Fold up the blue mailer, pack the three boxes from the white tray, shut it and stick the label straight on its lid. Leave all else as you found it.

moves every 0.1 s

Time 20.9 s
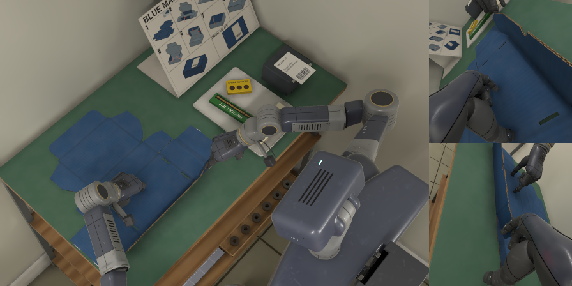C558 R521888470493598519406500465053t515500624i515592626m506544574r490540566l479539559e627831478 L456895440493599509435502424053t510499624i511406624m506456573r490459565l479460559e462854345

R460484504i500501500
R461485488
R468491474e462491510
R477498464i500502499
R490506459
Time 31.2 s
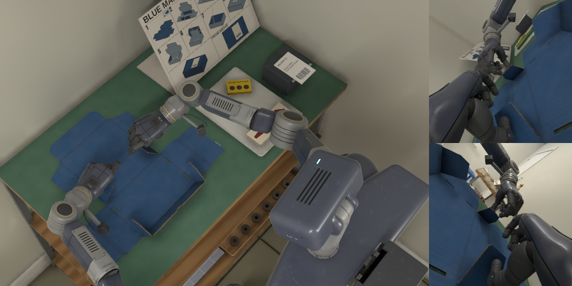C558 R459885476448584485444454432026t517518607i517575608m506543574r490540566l478539560e568850473 L440885452504584554445547431027t517482607i516425608m506456574r490460566l478461560e466859347

hold
hold
Rt499500499
R506496503500500499500 L498497493498501500500
R520489516501499495500 L489489477494501500500
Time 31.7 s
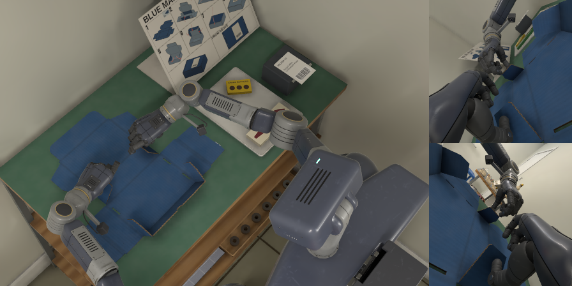C558 R460884477449585485444454432026t516518606i517575608m506543574r490540566l478539560e568850473 L439884451505584553444547431026t516482607i516425608m506456574r490460566l478461560e465859347

R534483527503498491500 L480482461491502501500
R541481531503498489500e515477515 L479482454489502501500
R543485529503498489500e516477514 L482486452488502500500
R545491527503498489500e518482511 L485491450488502500500e489482480
R548497523503498489500e520487509 L488498449488502500500e492486478
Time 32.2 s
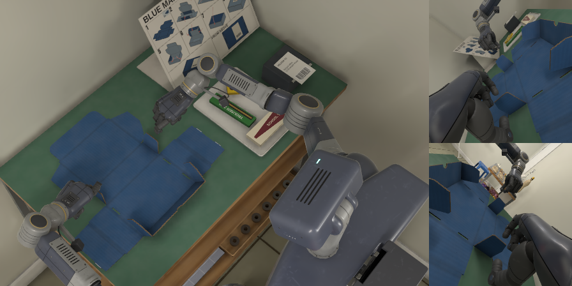C558 R482877492466593488439469428026t516518606i517575608m506543574r490540566l478539560e578840481 L428877427505593536441532425026t516482607i516425608m506456574r490460566l478461560e459850336

R549503519503498489500e522491507 L492504448489502500500
R549510515503498489500e523495505 L496510449489502501500
R546519509503498489500 L501519454488503500500
R536529502503498488500 L507529465488503500500
R517540491502498488500 L513540486488502500500
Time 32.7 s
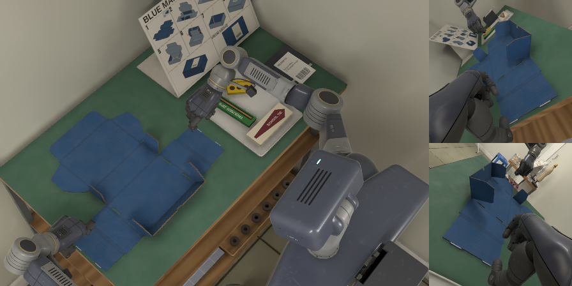C558 R507886499486599493436486424026t516518606i517575608m506543574r490540566l478539560e591839483 L427886401505599515438515423026t516482607i516425608m506456574r490460566l478461560e459851324

R502543484502498490500 L515543501490502500500
R497534488501499495500e490509496 L510532506
R498520494 L505517504500500499500
R497508494499500501500 L506506504
R494507491t502500500 L508503507
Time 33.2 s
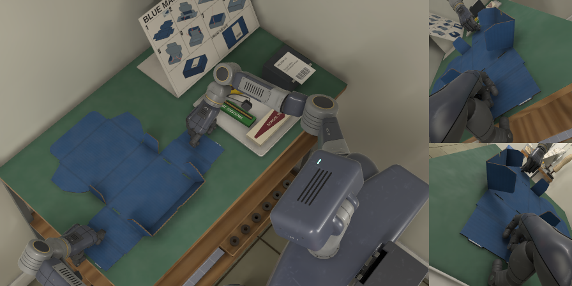C558 R507899494495600494436493423026t515518606i517575607m506543574r490540566l478539560e588843481 L431900402506600507437509423027t515483607i516426607m506456574r490460566l478461560e461855326

R493507490 L509503510t501498499
R494506492498500501500 L509502511501501499500
R497503494495500504500i499501500 L508500509504501497500t501495498e500502502
R500498498491499507500t501501501 L508498507508501494500t501494498i499499501e501503501
R502494500488499510500 L507493506512501490500t501493497i500499500
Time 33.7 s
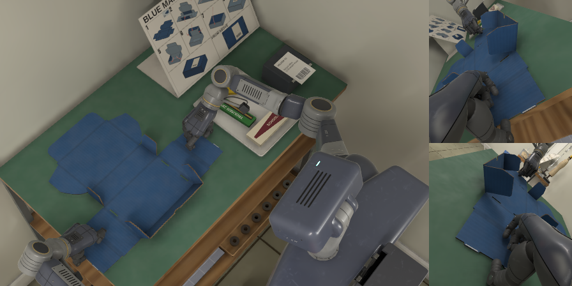C558 R504898491491599489437486423027t517518606i516576608m506543574r490540566l478539560e587845481 L431899403509599511438514423031t516486608i516425608m506456574r490460566l478461560e462856326

R502490501485500512500 L507489505515501488500t501492497i500500499
R503487501483500513500t499502500i500499500 L507486505516501487500t500491496i500500499
R503487501485500512500t498502499 L508485505515501488500t501489495
R503492500491500508500 L509487507510501493500t500488493
Lt499490493
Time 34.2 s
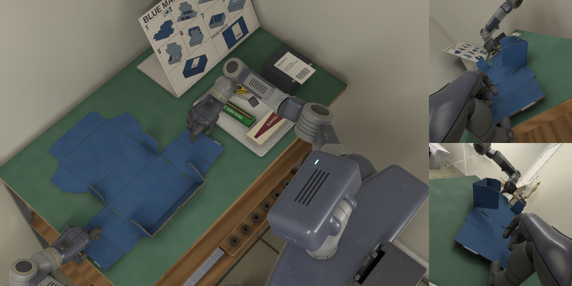C558 R505894493473591467442458431029t517516608i516575608m506543574r490540566l478539560e587849479 L432893404528590533443543430026t518481606i516425607m506456574r490460566l478461560e463858328

Rt499505498 L505499504
Lt499497498
Rt499506498 L503501504t499499499
Rt499506498 Lt499500500
R495493492t499506498 L506495506501500499500t499501500
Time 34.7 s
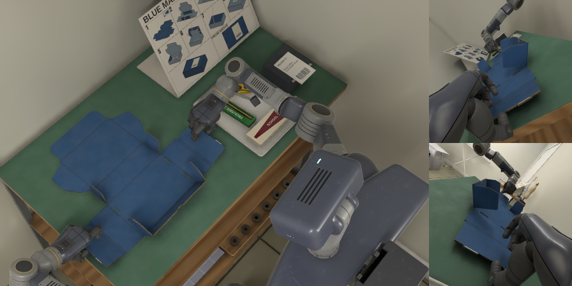C558 R506893493473590467442457431028t517517607i516575608m506543574r490540566l478539560e587849479 L433893404528590533443543430022t517477604i516425607m506456574r490460566l478461560e463858328

R493485490498499502500t499506498 L507487508502500499500t499502501
R489480485501499500500e502494503 L510482512499501501500
R485481480506499495500t500506498e503489505 L514482516493501505500t498501501
R485486480511500491500t500501500e501486506 L516486518489500509500
R488490482514500490500t500497501e498484506 L515491516487499511500t500502501
